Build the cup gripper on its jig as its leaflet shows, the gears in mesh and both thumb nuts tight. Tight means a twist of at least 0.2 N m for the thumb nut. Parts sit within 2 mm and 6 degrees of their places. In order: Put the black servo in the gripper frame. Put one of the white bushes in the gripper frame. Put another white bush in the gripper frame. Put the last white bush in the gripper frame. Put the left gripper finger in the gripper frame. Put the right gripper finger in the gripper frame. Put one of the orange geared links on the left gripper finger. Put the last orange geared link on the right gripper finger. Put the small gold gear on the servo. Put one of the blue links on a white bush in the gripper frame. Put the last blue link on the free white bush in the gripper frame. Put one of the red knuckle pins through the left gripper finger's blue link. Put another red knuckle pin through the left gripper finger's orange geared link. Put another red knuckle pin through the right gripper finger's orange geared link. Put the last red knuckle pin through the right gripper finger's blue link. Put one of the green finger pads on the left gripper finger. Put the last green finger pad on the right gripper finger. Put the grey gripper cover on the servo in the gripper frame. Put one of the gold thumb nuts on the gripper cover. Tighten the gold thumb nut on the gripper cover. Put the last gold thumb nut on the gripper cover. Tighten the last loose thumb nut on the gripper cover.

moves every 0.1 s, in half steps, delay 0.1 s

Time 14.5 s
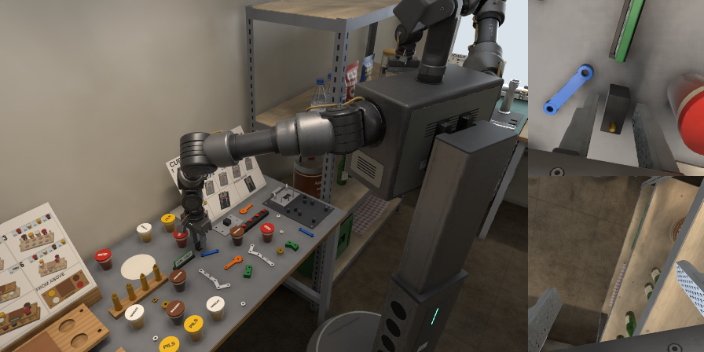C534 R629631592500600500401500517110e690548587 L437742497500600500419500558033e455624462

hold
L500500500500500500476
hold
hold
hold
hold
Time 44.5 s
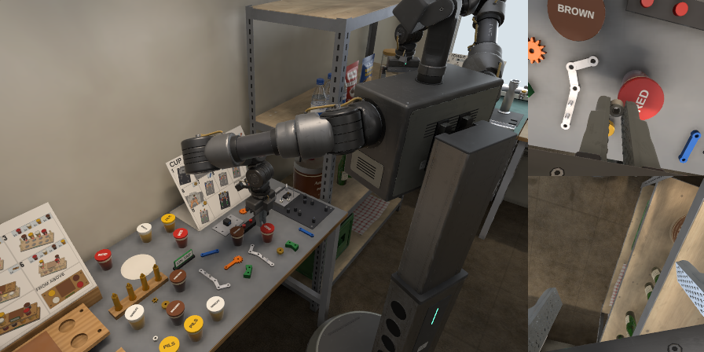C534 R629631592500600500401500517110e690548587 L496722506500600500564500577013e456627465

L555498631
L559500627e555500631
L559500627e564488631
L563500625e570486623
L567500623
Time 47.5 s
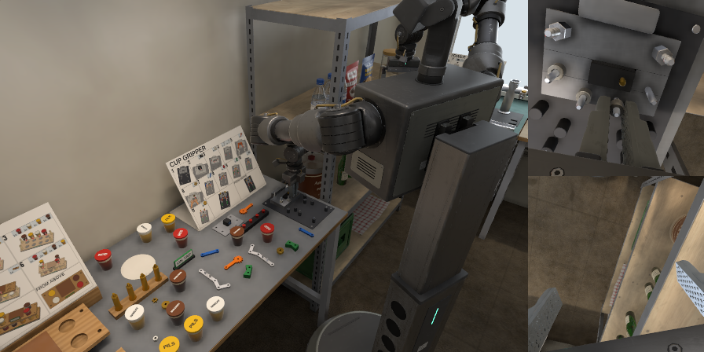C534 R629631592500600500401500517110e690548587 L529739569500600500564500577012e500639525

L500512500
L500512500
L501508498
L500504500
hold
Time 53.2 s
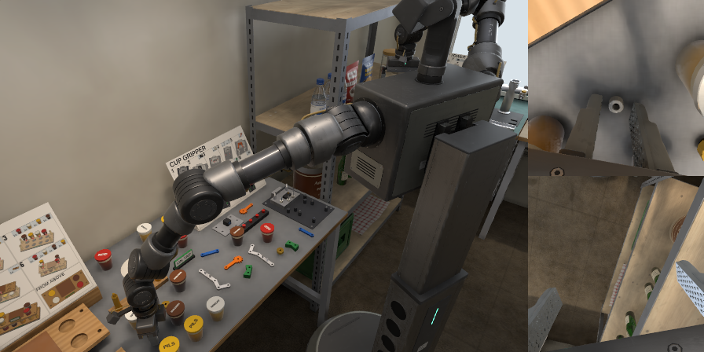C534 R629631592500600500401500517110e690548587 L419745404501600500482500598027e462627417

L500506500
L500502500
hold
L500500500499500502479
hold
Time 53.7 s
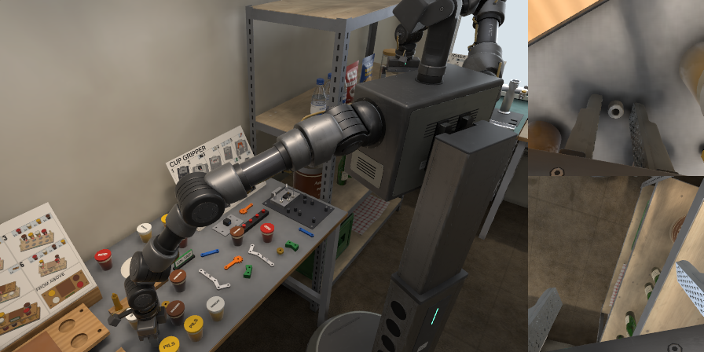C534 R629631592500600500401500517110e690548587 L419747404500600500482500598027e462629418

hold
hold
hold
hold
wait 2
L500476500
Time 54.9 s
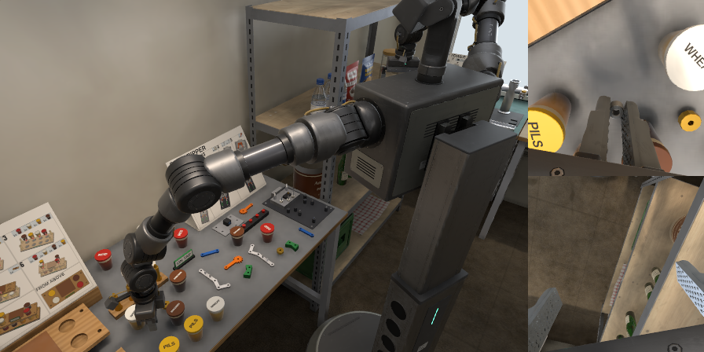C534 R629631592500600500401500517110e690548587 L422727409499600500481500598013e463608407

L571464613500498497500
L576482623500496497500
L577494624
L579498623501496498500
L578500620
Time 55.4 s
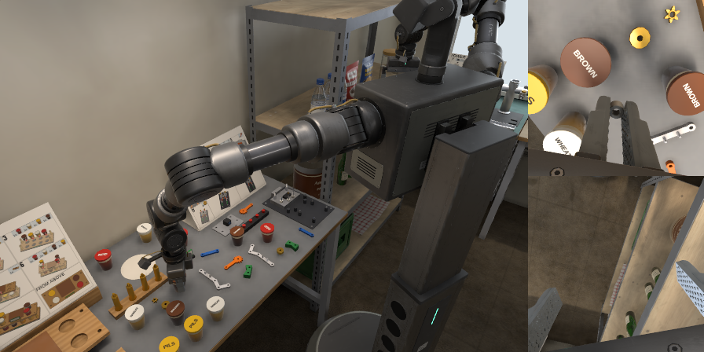C534 R629631592500600500401500517110e690548587 L438722434500600500479500598013e464604405

L580500621500496500500
L577500621
L577500621500496500500
L577502621e472538580
L579502623500496500500
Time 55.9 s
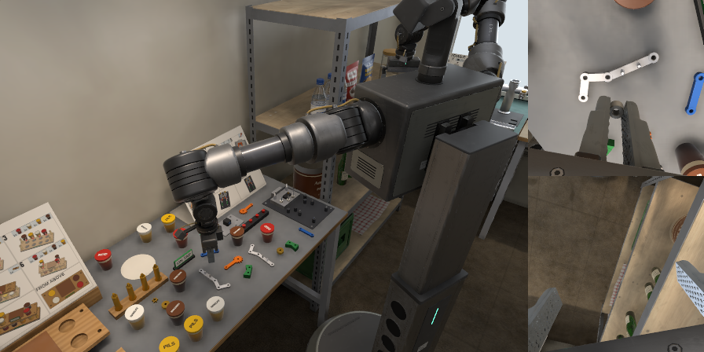C534 R629631592500600500401500517110e690548587 L459722466500600500475500597013e458613419

L576500620
L578500620498496499500
L577500618
L577500621500496500500
L578500620
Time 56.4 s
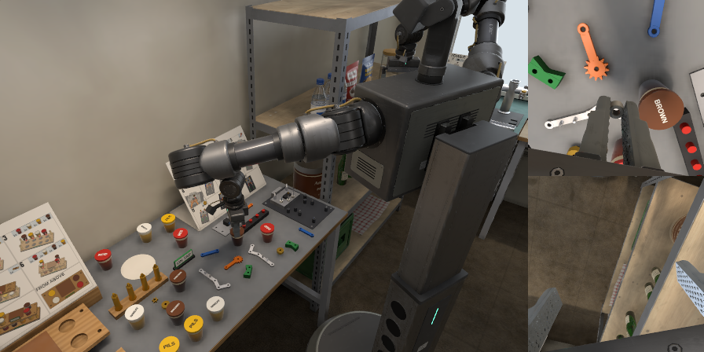C534 R629631592500600500401500517110e690548587 L477723495500600500473500596013e455623447

L579498623500496500500
L577500618e526526640
L578500620500496500500e535518642
L578500620e543502645
L577500618500498500500e553498640
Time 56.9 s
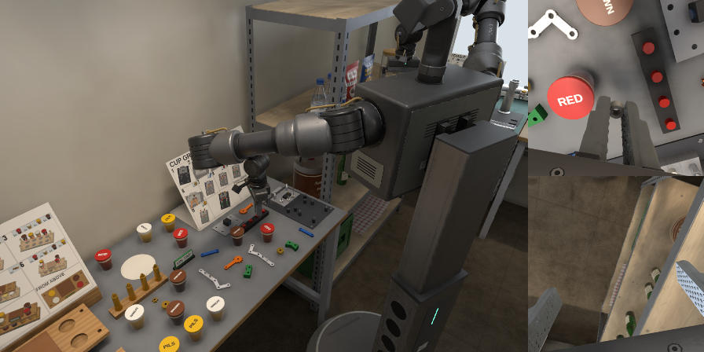C534 R629631592500600500401500517110e690548587 L496723524500600500470500595013e461630482

L577498621500498500500e562494635
L577500618500496500500e570492626
L577498621e580494618
L577500618502496501500e588496609
L577504618
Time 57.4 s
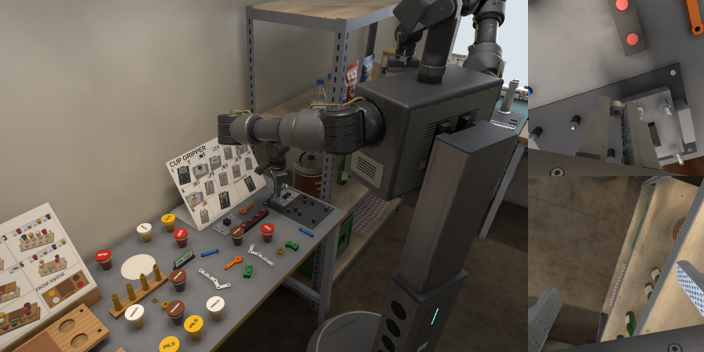C534 R629631592500600500401500517110e690548587 L513723551500600499468501595013e475628508

L575512614502496501500
L566526603
L553538582501498498500
L533546550501498498500
L514544523
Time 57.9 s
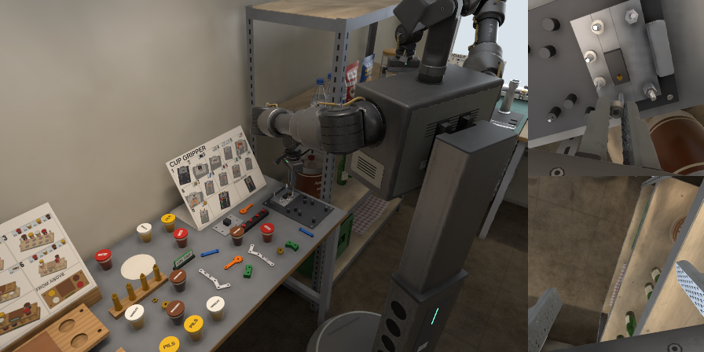C534 R629631592500600500401500517110e690548587 L529728576500600499466501594013e500631528

L500532503
hold
hold
hold
hold
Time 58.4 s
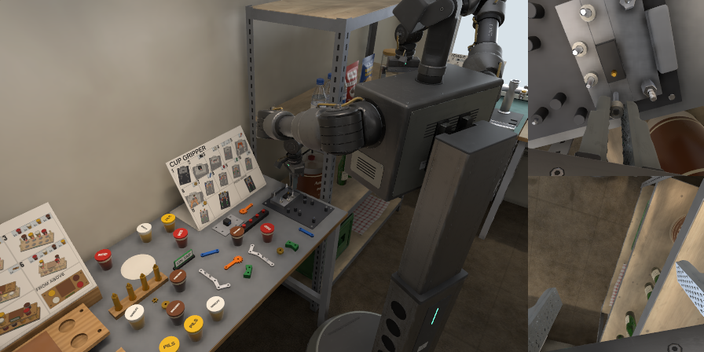C534 R629631592500600500401500517110e690548587 L530733577500600500465500594013e505635530

hold
L500502500
L500504500
L500508500
L500510500
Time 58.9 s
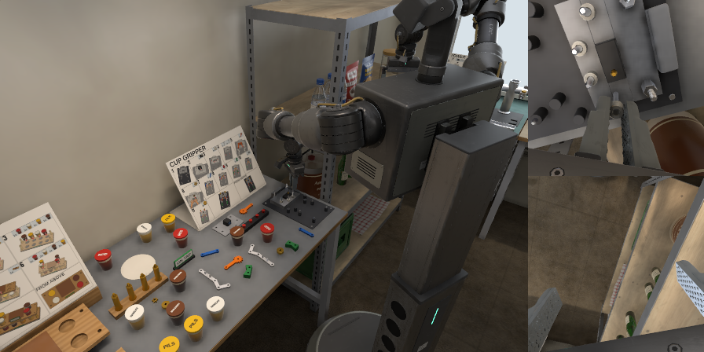C534 R629631592500600500401500517110e690548587 L530734577500600500465500594013e506635530

L500512500
L500512500
L500512500
L500510500
L500510500
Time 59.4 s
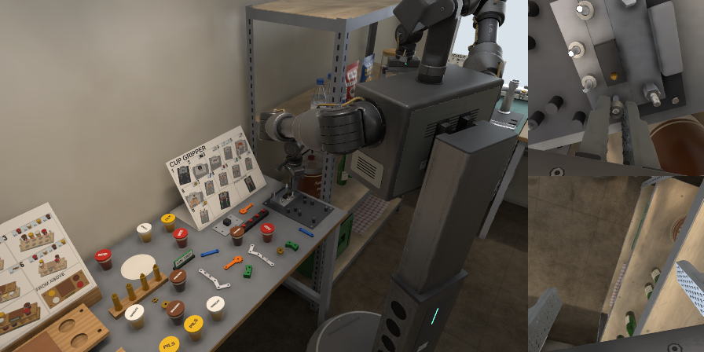C534 R629631592500600500401500517110e690548587 L530737577500600500465500594013e507637530

L500510500
L500512500
L500512500
L500512500
L500512500
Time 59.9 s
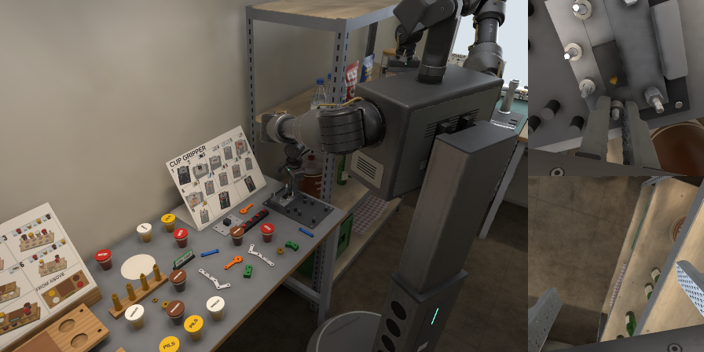C534 R629631592500600500401500517110e690548587 L530740577500600500465500594013e509639530

L500512500
L500508500
hold
hold
L498502499500500500514
L498502499500500500506
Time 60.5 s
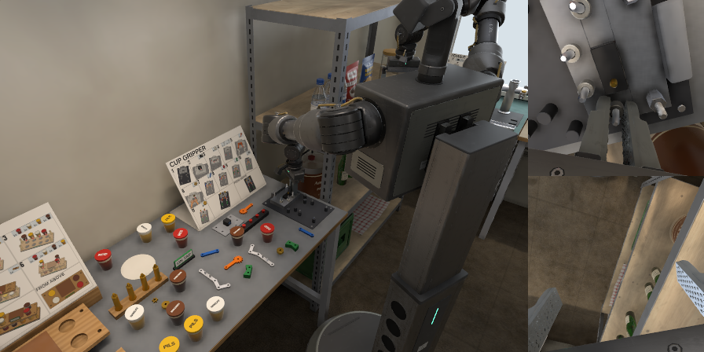C534 R629631592500600500401500517110e690548587 L530741577500600500465500594013e510640530

hold
hold
L500498500
hold
L500486500
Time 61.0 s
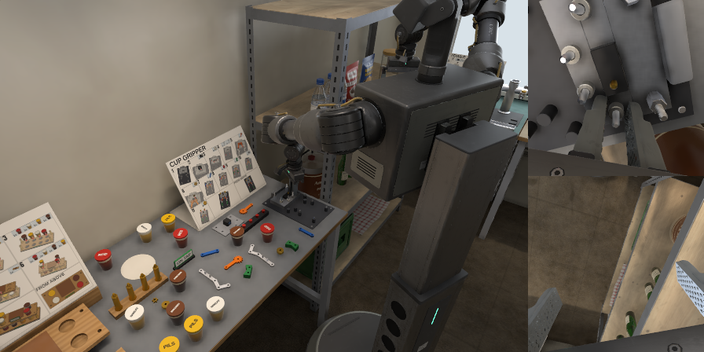C534 R629631592500600500401500517110e690548587 L530741577500600500465500594019e509640530

L500464500
L492434491500492500507
L481414473500480500500
L461418444500464500500
L439442415500452500500e394466439
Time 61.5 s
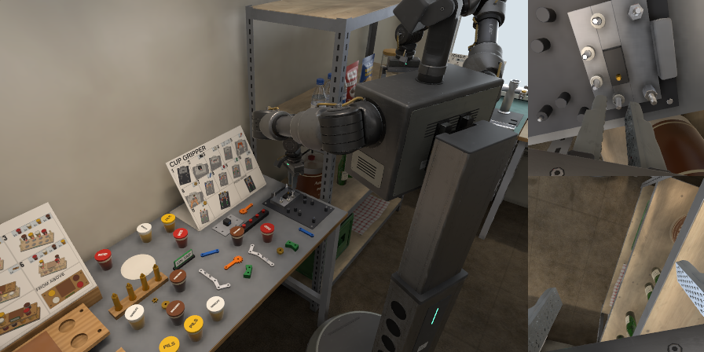C534 R629631592500600500401500517110e690548587 L527726572500600500454500589026e497633526

L424470393500444500500e390466425
L417488382498440499500e395472413
L417498379498440499500e403490398
L419502378498440499500e412498388
L420502382498440499500
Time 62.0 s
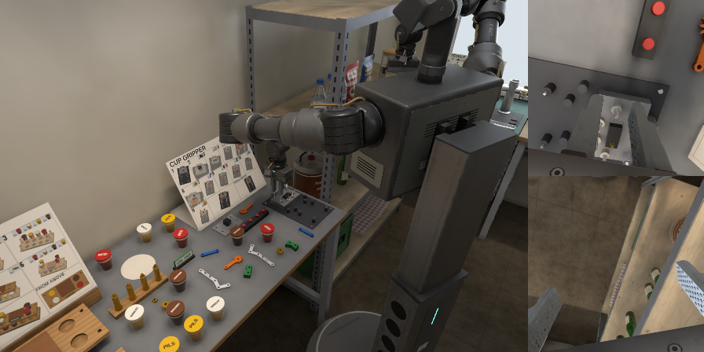C534 R629631592500600500401500517110e690548587 L508722546500600501418499557026e472628503

L419500380498440499500
L417500382498442499500
L419502383497442500500
L420500385497442500500
L420500382498440499500
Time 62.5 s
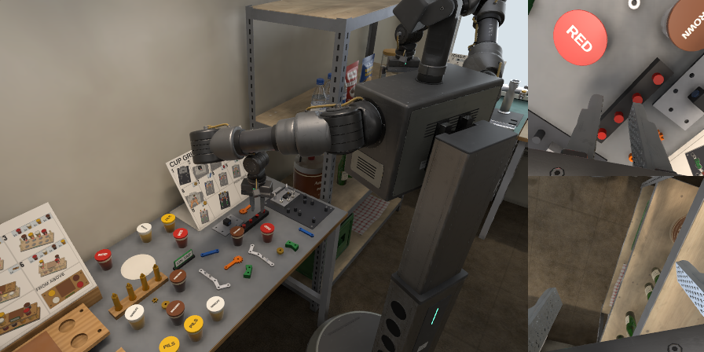C534 R629631592500600500401500517110e690548587 L490722520500600500401500516026e460627479

L420500385500442500500
L419500383500442500500
L419500383500442500500
L419500383500442500500
L420502385500442500500
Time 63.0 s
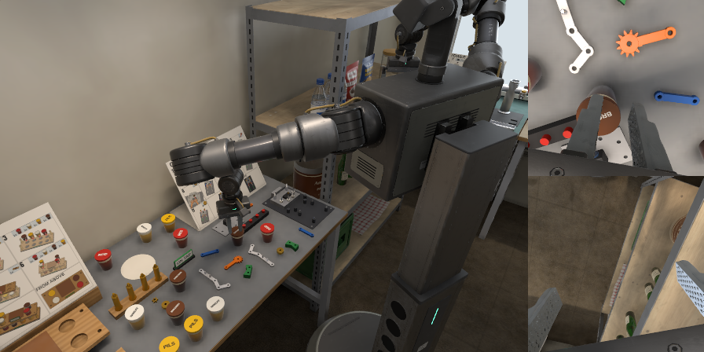C534 R629631592500600500401500517110e690548587 L470722491500600500406500466026e454622445

L422506386500442500500
L427514393500446500500
L435524408500452500500
L450532429499462502500
L471540461499474502500
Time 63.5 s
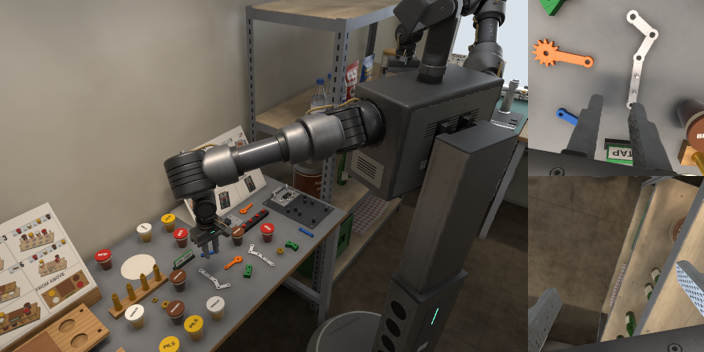C534 R629631591500600500401500517110e690548587 L452726466501600500430500429026e458615422

L489534485500486500500
L498520499
hold
hold
hold
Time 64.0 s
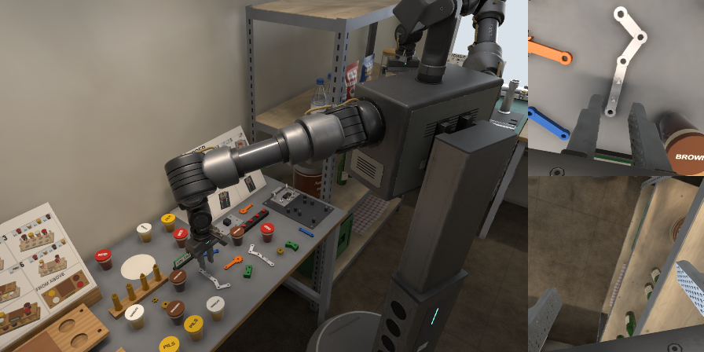C534 R629631592500600500401500517110e690548587 L450731463501600500437500422026e458616422

hold
L500520500
L497542500
L498560499e495528533
L497560500e497534534
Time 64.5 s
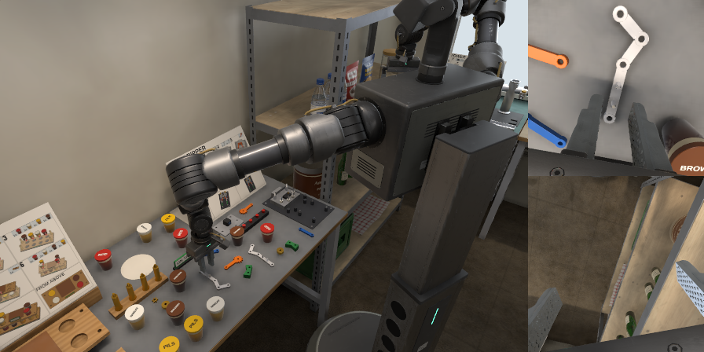C534 R629631592500600500401500517110e690548587 L450738462501600500437500423026e458620425

L499550502
L501536498
L500522500
L501512498
L502506501
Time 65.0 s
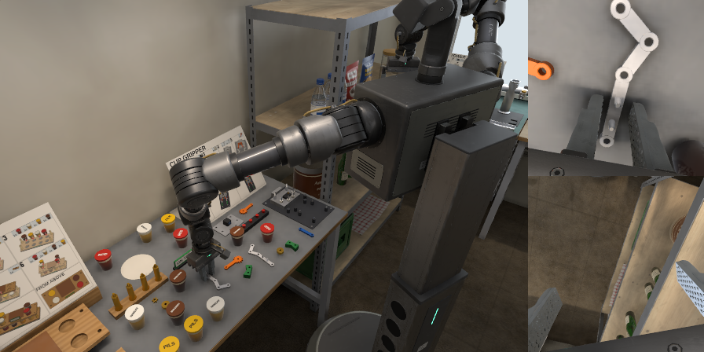C534 R629631592500600500401500517110e690548587 L450746463501600500437500423026e458625429

hold
hold
L500500500500500500474
hold
hold
hold
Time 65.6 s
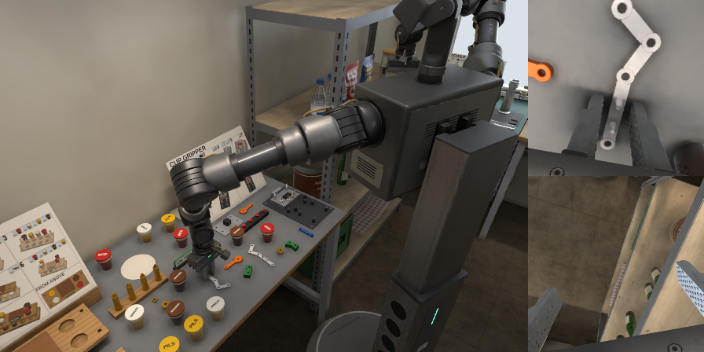C534 R629631592500600500401500517110e690548587 L450747463501600500437500423011e458625429

hold
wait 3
L500476500
L500448500500502500500
L502412501500506500500
L510394506500518500500
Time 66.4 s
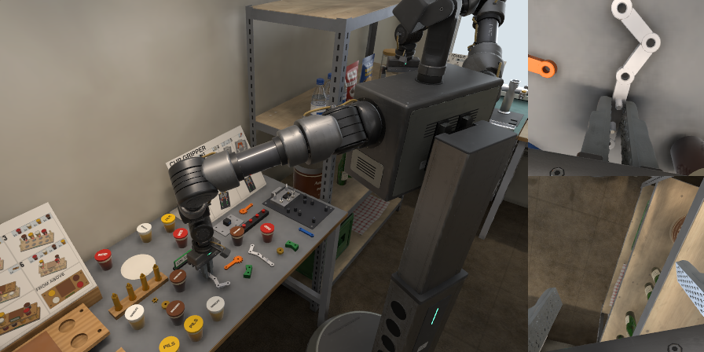C534 R629631592500600500401500517110e690548587 L449743463500600500436500423011e458623427

L537404530500546500500
L569432555500574500500
L590464576500590500500
L599482584498596499500e483520571
L602494587498596499500e483530589
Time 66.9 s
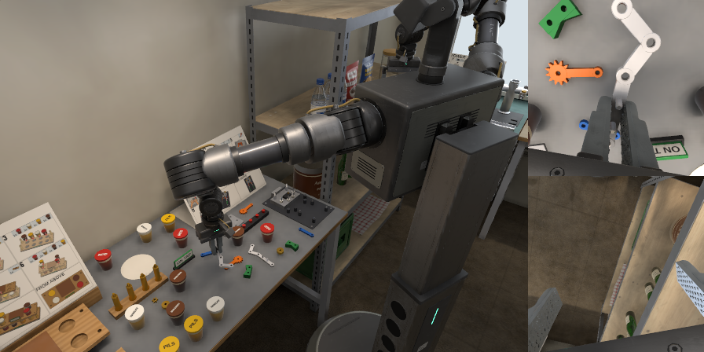C534 R629631591500600500401500517110e690548587 L463723474500600500407500464011e456617428

L600496586500594500500
L603500583500594500500
L602500584500594500500
L602500584500594500500
L602498584500594500500e517532638
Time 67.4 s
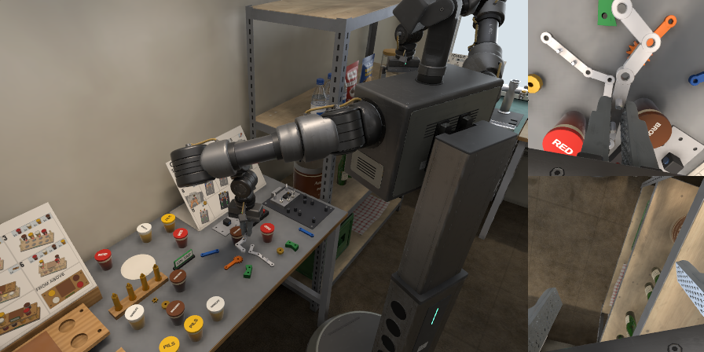C534 R629631591500600500401500517110e690548587 L488723494500600500410500543011e455626455

L602500584498594499500e528528644
L602500584498594499500e538524645
L602500584500594500500e551510654
L600498583500592500500e561500649
L600500583500592500500e572486648
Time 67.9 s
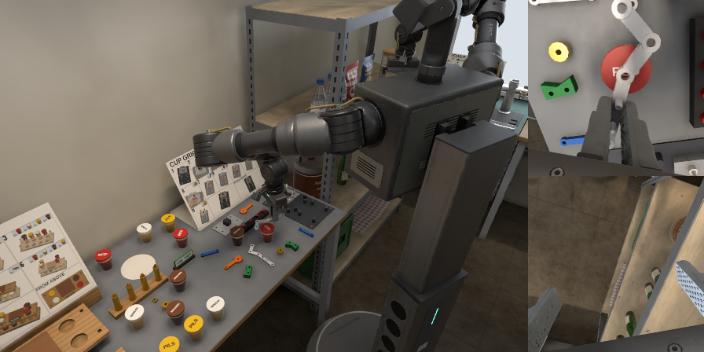C534 R629631592500600500401500517110e690548587 L512723515500600500468500595011e466630491

L602504581500594500500e581486638
L599510582501594498500e588494620
L596522579501592498500e591508599
L576542565501580498500
L552560543501564498500e560546534
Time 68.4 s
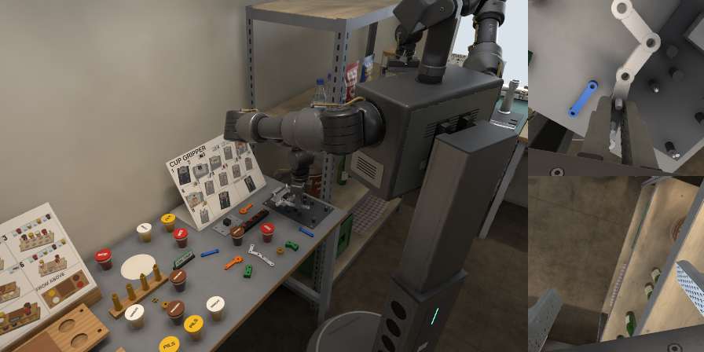C534 R629631592500600500401500517110e690548587 L534725533500600499537501593011e482629515

L525562520501538498500e534552506
L509552505503516500500
L498530499
hold
L499500502500500500500
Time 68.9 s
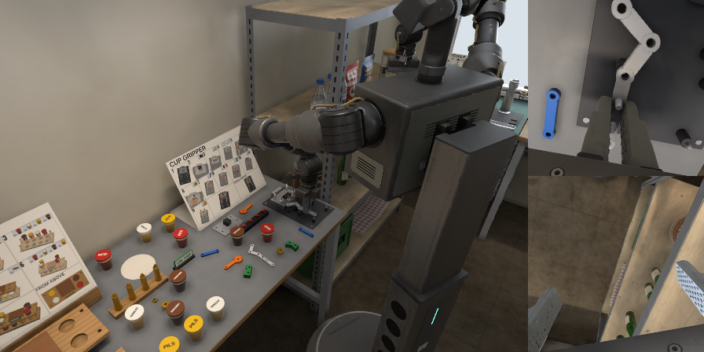C534 R629631592500600500401500516110e690548587 L541737539500600500564500577011e491639519

hold
L500500500
hold
L501500496
L503502497
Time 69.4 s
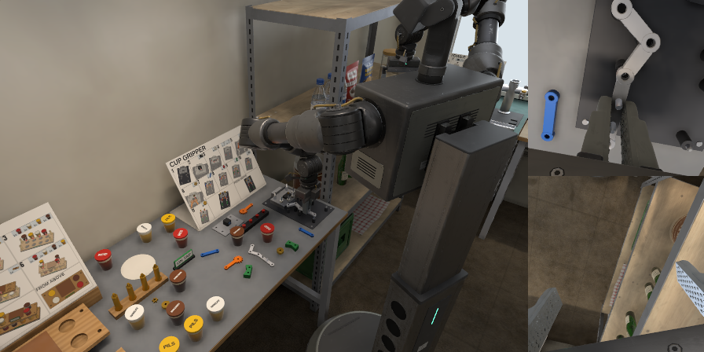C534 R629631592500600500401500517110e690548587 L541737539500600500564500577011e491639519

L501506498
L500510500
L500512500
L500512500
L500512500
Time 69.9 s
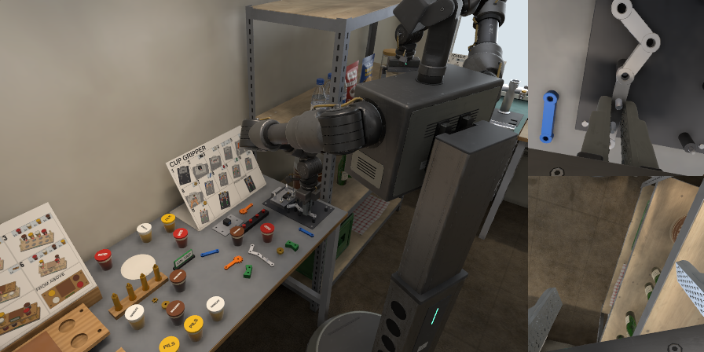C534 R629631592500600500401500517110e690548587 L541739539500600500564500577011e492640519

L500510500
hold
hold
hold
L501500498498500499514
L501500498498500499506
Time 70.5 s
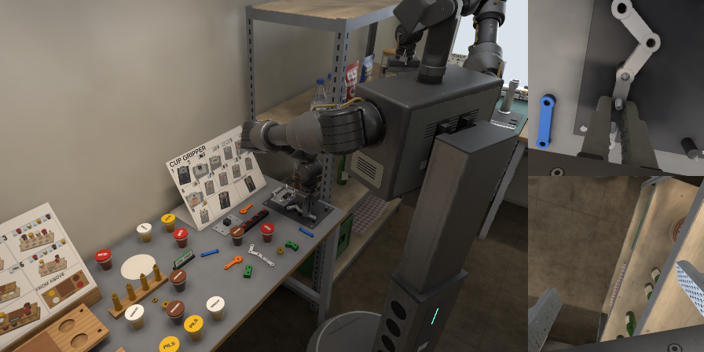C534 R629631592500600500401500517110e690548587 L541741539500600500564500577011e492641518

hold
L500500500
hold
hold
L500498500
L500484500
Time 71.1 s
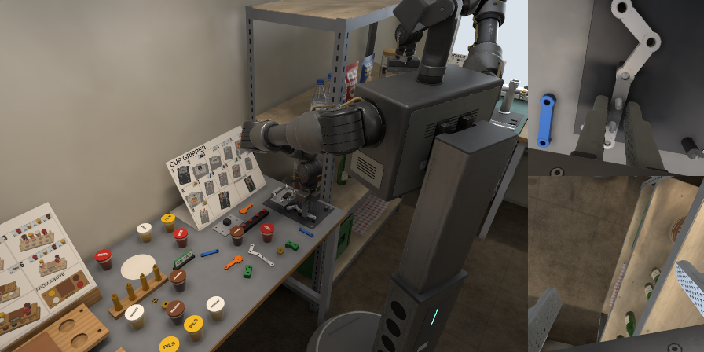C534 R629631592500600500401500517110e690548587 L541741539500600500564500577017e492641518

L500464500
L500440500
L498426499
L498424499
L500430500e491450513
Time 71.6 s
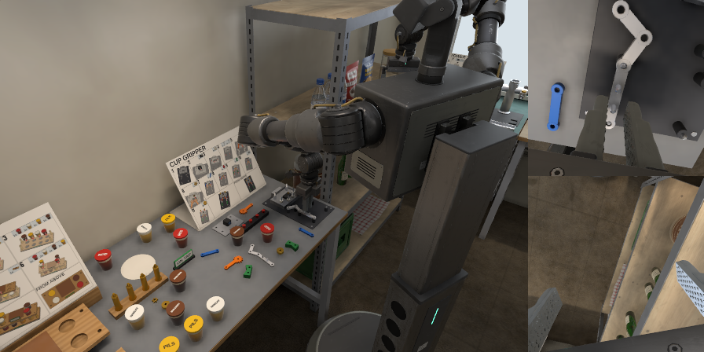C534 R629631592500600500401500517110e690548587 L541729538500600500564500577017e489633520

L500446500e497446519
L500460500e501446520
L500478500e504464514
L500490500500500500500e500482506
Le502498501
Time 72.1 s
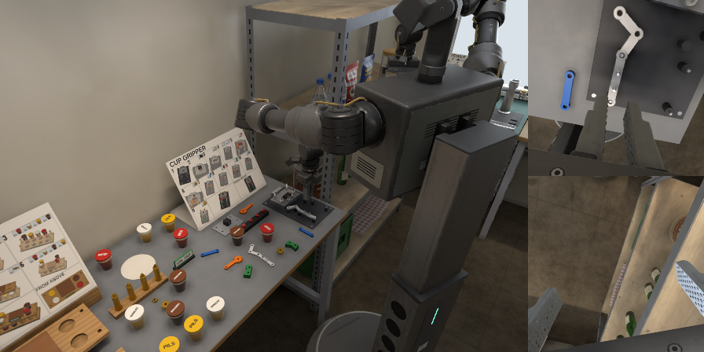C534 R629631592500600500401500517110e690548587 L541719539500600500564500577017e489623523

hold
hold
B496500495
B483500481
L503500500 B467501464
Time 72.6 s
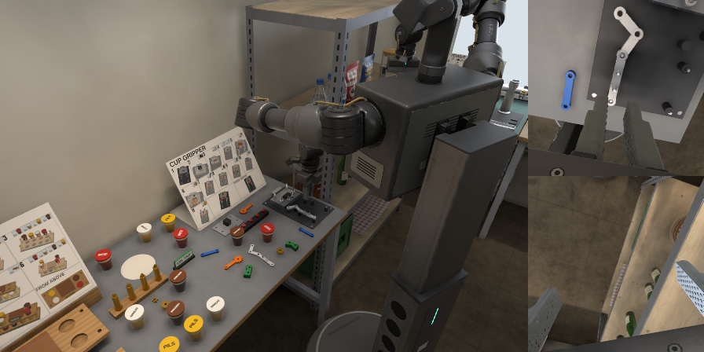C534 R630631591501600500402500517110e693548583 L542719539500600500564500577017e491623524

R512496489 B456502451
B454502449
B461502457
B476501474
hold
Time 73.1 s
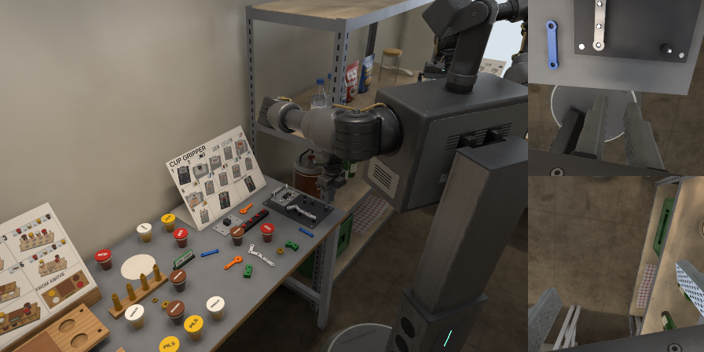C534 R659630567500600501405499532110e716548555 L563718529500600500575500566017e508623524

R477508523 L484510515
R484506518
hold
hold
hold
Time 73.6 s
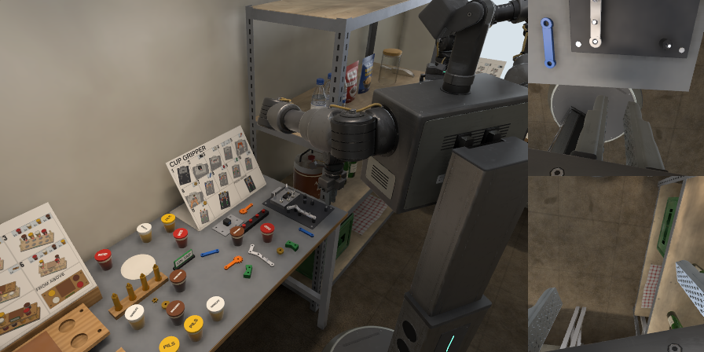C534 R658631568501600500406501533110e718548552 L563719531501600499576500565017e509623523

hold
hold
hold
hold
hold
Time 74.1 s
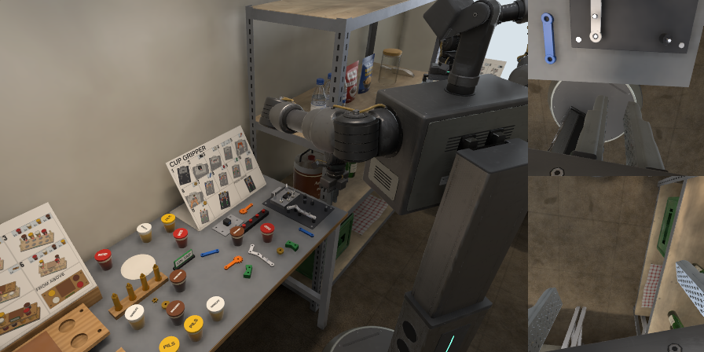C534 R659631567501600500406500533110e718548552 L563719530500600500576500565017e510623524

L486500482502500501509
L463504470
L433508455500498500500
L419508447500496500500
L411508435500496500500
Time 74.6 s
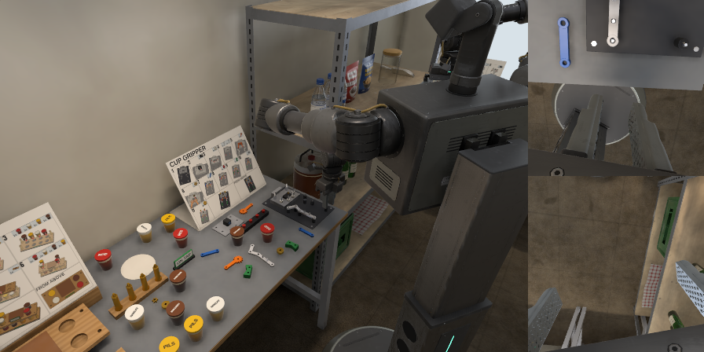C534 R660631567500600500406500533110e718548552 L558719525500600500576500565026e503624520

L410508429500496500500
L409506428e412494415
L408506429500496500500
L407504434
L408506432498496499500
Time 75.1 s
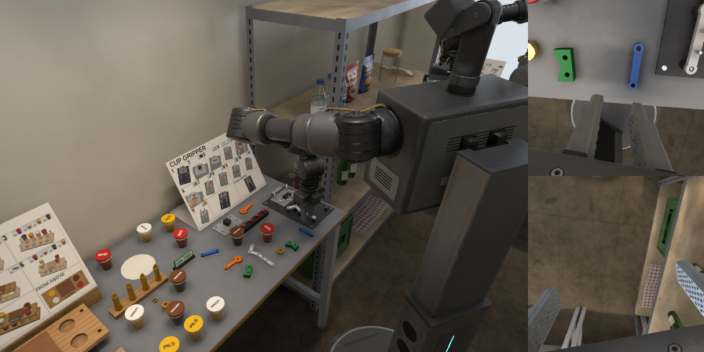C534 R660631566500600500406500533110e718548552 L536721509500600501574500568026e482623501

L407504434
L408504432500496500500
L409506431
L411512432500496500500e458478372
L418522439
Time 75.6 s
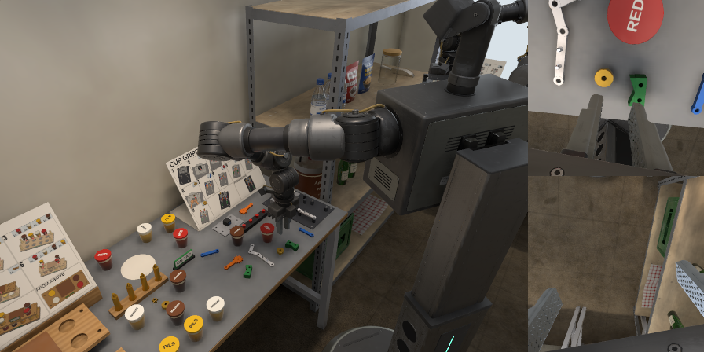C534 R659631566500600500406500533110e718548552 L511723490500600500572500570026e463619464

L432530450
L457538467500498500500
L479538484
L494524498
hold
